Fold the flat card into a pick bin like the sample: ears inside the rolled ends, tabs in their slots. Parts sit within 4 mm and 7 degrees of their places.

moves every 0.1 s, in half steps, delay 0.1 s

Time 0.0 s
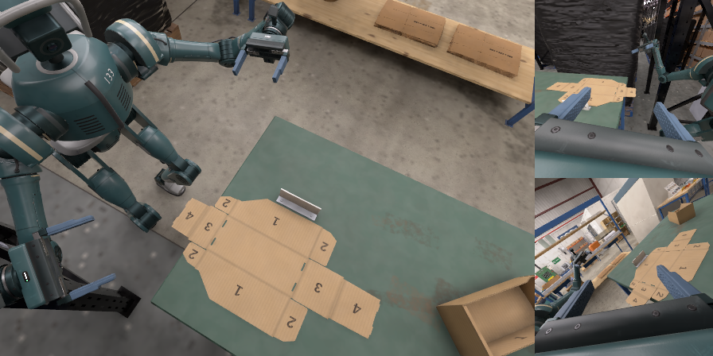C563 R430642279588512546540535415110e359701283 L498640396465517408410522538110e474687472

hold
L493506487502492501500
L482518466504482505500
L474526447507474508500
L469530440509468509500
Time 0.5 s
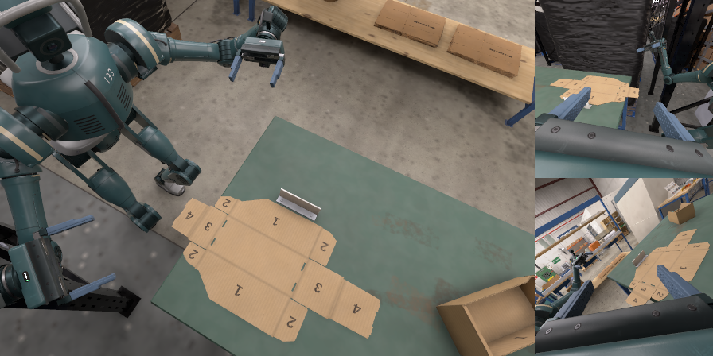C563 R430642279588512546540535415110e359701283 L495643389476519405405517527110e472689475

L468532437510466507500
L466534436510466507500
L466534436509466509500
L465534438509468509500
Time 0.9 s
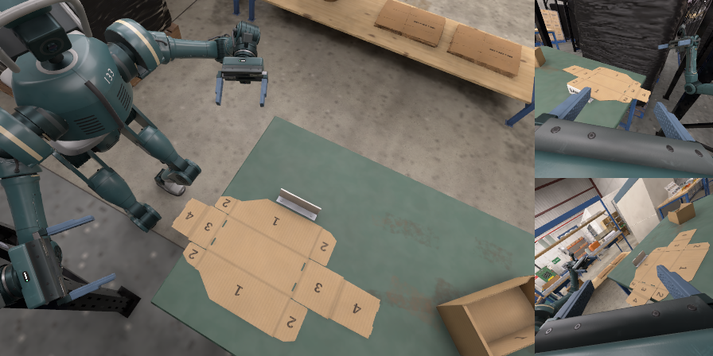C563 R430642279588512546540535415110e359701283 L488651375500526403401510503110e470689479

L465534438509468509500
L465532438509466509500
L467532439510466510500
L467532439510466510500
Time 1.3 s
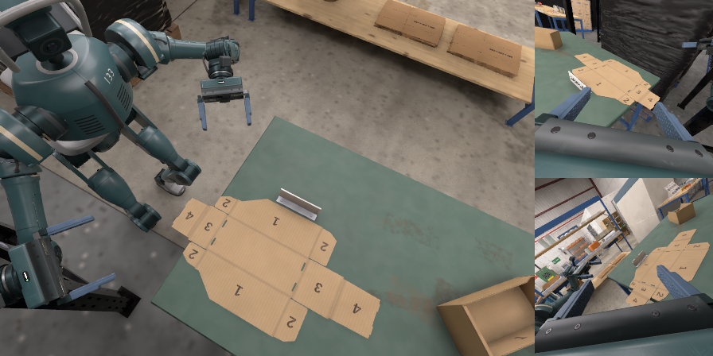C563 R429642279588512546540535415110e359701283 L480659362521534408402504479110e474687470

L466532441509466509500
L466534441509464509500
L466534441509464509500
L464532440509466509500
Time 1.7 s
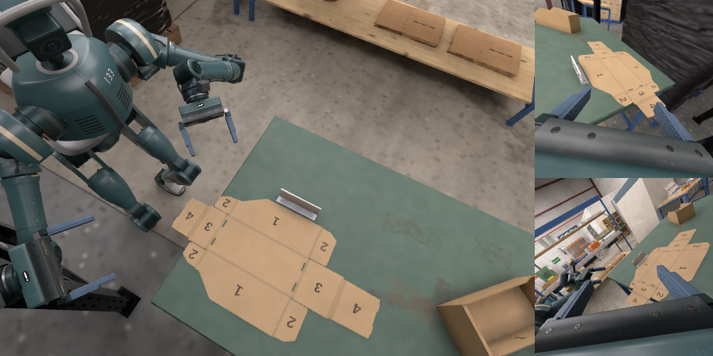C563 R430642279588512546540535415110e359701283 L472666348541542419411500454110e479688445

L463532442509466509500e496482380
L462534443509466509500e493460390
L464534444509466509500e490446400
L464534444510468510500e480440401
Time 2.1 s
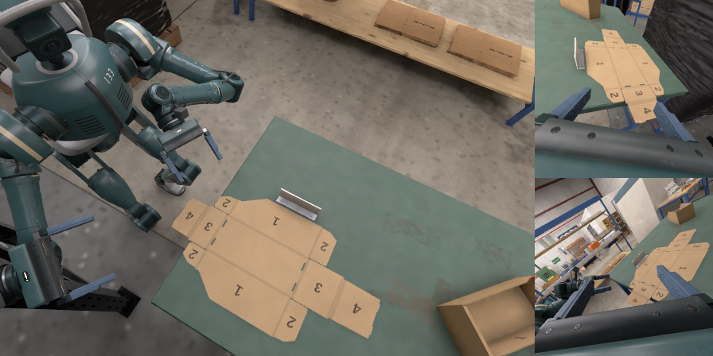C563 R430643279588512546540535415110e359701283 L464674336557551435426498433110e477680421

L462534443510468510500e470442403
L462534443509466509500e461448407
L464532449510468507500e455450415
L465528454508474506500e455450428
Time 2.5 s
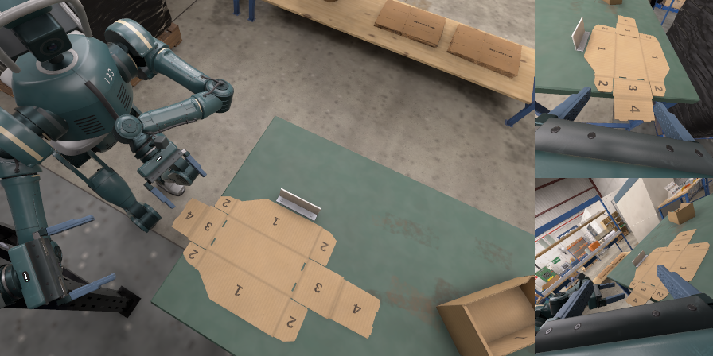C563 R430642279588512546540535415110e359701283 L456681324568559456446500416110e469668400

L476518469504482505500e469468456
L490508488e485486481
L498502499e500496500
L500500500499500502500e500500500
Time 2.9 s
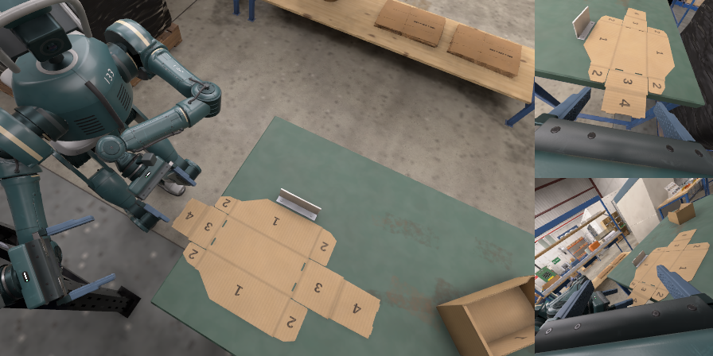C563 R430643279588512546540535415110e359701283 L452684320570561463453501412110e464664394

Le500500500
L500500500
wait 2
L505514491e500496500
L513538480e498486499
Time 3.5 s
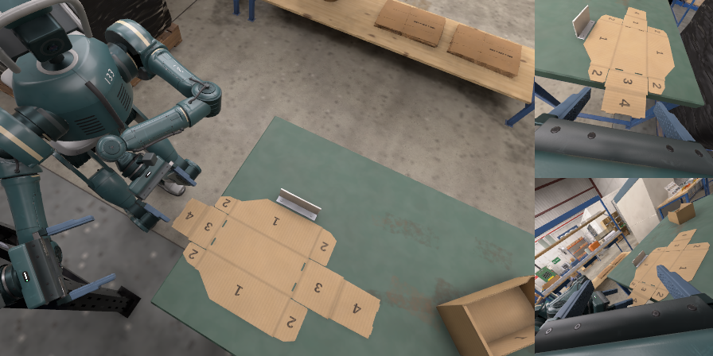C563 R429642279588512546540535415110e359701283 L452684319570561463453500412110e464663394

L514550478e500486500
L511552483e496488495
L506544489e496486495
L502536496e498484499
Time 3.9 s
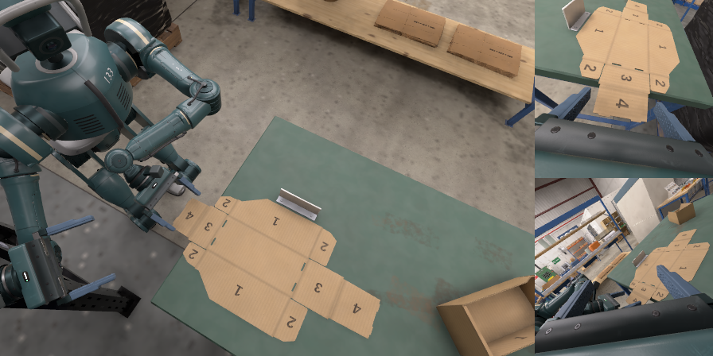C563 R430643279588512546540535415110e359701283 L455695315570561463453500412110e464660393

L500522500500500500500e498484499
L500512500e498488499
Le498490499
hold
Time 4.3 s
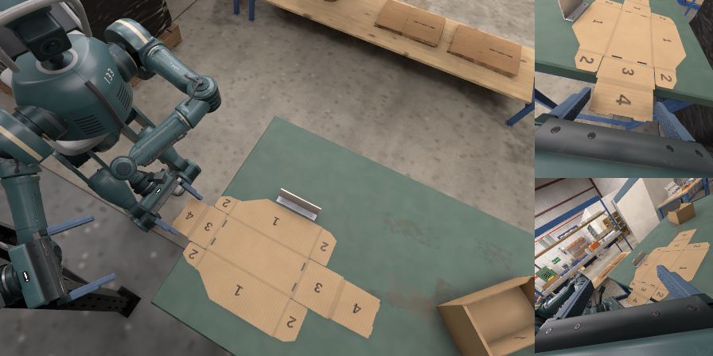C563 R429642279588512546540535415110e359701283 L455699315570561463453500412110e463657393

hold
L499500502500500500488
hold
L500500500
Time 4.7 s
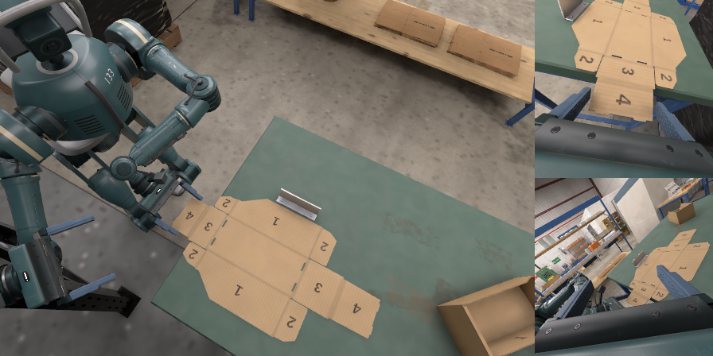C563 R430642279588512546540535415110e359701283 L455699315570561463453500412104e463657393

hold
hold
L500498500
L500494500
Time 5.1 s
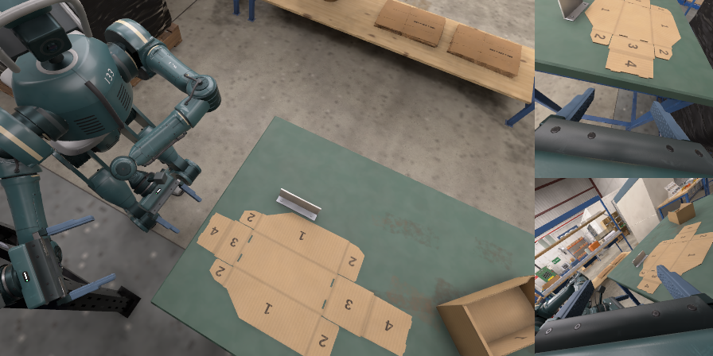C563 R429642279588512546540535415110e359701283 L455699315570561463453500412098e463657393

L500488500
L500482500
L500486500
L500494500
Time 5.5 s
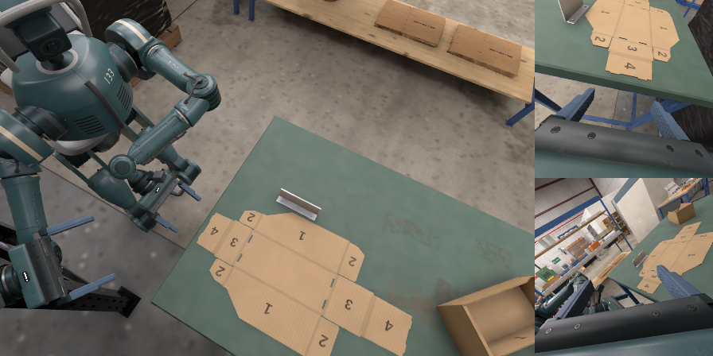C563 R429642279588512546540535415110e359701283 L455696315570561463453500412098e463656393

hold
hold
L520492488500498500506
L541486474500498500512
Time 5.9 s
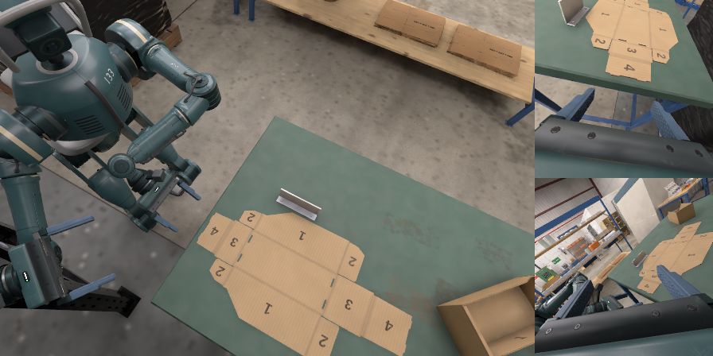C563 R429642279588512546540535415110e359701283 L458694313570561464454500411103e463655393

L555484466500498500500
L559484466500498500500
L558488468
L550494475
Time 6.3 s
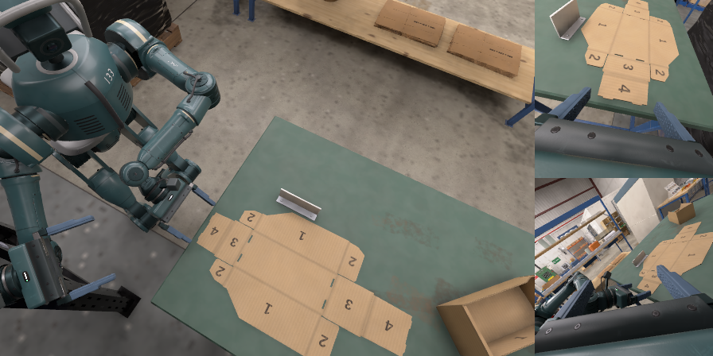C563 R430642279588512546540535415110e359701283 L470692306570562465455500411110e463655393

L528498486
L509500496
hold
hold
L504512497
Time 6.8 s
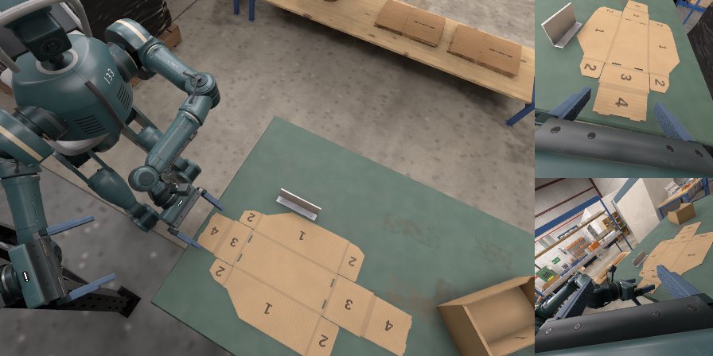C563 R429642279588512546540535415110e359701283 L473691305570561464455500411110e463655393

L507524495
L505528496
L498524499
L497516501
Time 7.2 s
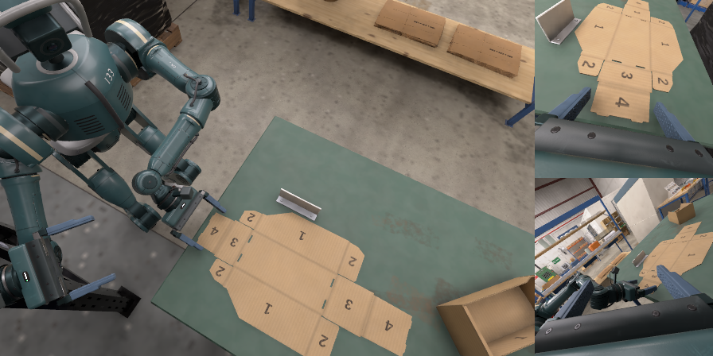C563 R430642279588512546540535415110e359701283 L474696304570561464455500411110e463658393

L500508500
hold
hold
L500502500502500501488
